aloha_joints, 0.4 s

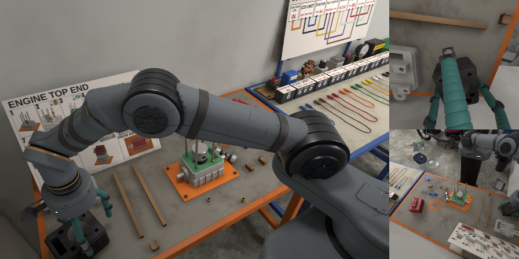R joints -11 -48 65 62 -17 61 85, 461 446 45, 1 0 -100, -66 -75 -1, 107. Torso joints 789. Base. Camera 35 383 684, 65 -39 -65, -50 -86 2
[-0.192, -0.846, 1.139, 1.088, -0.294, 1.063, 1.482, 0.84, 0.789, 0.000, 0.000, 0.000]

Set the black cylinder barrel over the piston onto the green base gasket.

[-0.172, -0.870, 1.093, 1.124, -0.298, 1.073, 1.453, 0.77, 0.789, 0.000, 0.000, 0.000]
